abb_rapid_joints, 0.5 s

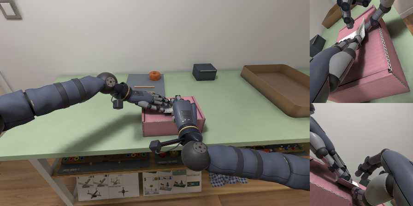R joints 59 40 -78 126 -25 -81 86, 578 -97 910, 82 5 -58, 58 -2 82, 21, tips 16 30 124, 23 65 125, 6 65 125, -10 40 66, -21 40 59. L joints 92 27 -97 76 122 -43 -40, 615 -1 849, 6 -18 -98, -25 95 -19, 31, tips 56 -104 74, 27 -143 97, 4 -155 100, -18 -145 97, -40 -123 85. Torso joints 542. Base. Head -3 36. Camera 136 -4 1269, 80 -4 -59, -5 -100 0
T_ROB_R: MoveAbsJ [58.7,40.0,-77.8,125.9,-24.9,-80.6,86.2], vmax, fine, tool0;
T_ROB_R: g_MoveTo 20.6;
T_ROB_R: Set_thumb [15.5,29.6,124.0];
T_ROB_R: Set_index [23.2,65.4,125.2];
T_ROB_R: Set_middle [5.8,65.0,125.1];
T_ROB_R: Set_ring [-9.8,40.4,66.1];
T_ROB_R: Set_little [-21.0,39.5,59.1];
T_ROB_L: MoveAbsJ [92.1,26.5,-97.3,75.5,121.6,-43.1,-40.2], vmax, fine, tool0;
T_ROB_L: g_MoveTo 30.5;
T_ROB_L: Set_thumb [55.6,-103.5,74.3];
T_ROB_L: Set_index [26.5,-143.4,97.4];
T_ROB_L: Set_middle [4.3,-154.7,100.4];
T_ROB_L: Set_ring [-17.9,-144.8,96.9];
T_ROB_L: Set_little [-40.2,-123.0,84.9];
Set_torso [542.0];
Set_base [0.0,0.0,0.0];
Set_head [-2.8,36.4];

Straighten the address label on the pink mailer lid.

T_ROB_R: MoveAbsJ [65.2,38.6,-71.6,125.6,2.9,-85.1,77.6], vmax, fine, tool0;
T_ROB_R: g_MoveTo 20.5;
T_ROB_R: Set_thumb [14.8,29.4,124.1];
T_ROB_R: Set_index [23.2,65.5,125.2];
T_ROB_R: Set_middle [5.8,65.0,125.0];
T_ROB_R: Set_ring [-9.8,40.5,66.2];
T_ROB_R: Set_little [-20.7,39.6,59.1];
T_ROB_L: MoveAbsJ [92.6,25.1,-98.8,74.0,121.0,-44.8,-39.0], vmax, fine, tool0;
T_ROB_L: g_MoveTo 14.7;
T_ROB_L: Set_thumb [56.4,-103.6,74.2];
T_ROB_L: Set_index [26.4,-141.5,99.2];
T_ROB_L: Set_middle [3.2,-142.6,111.4];
T_ROB_L: Set_ring [-16.9,-143.8,98.9];
Set_torso [540.8];
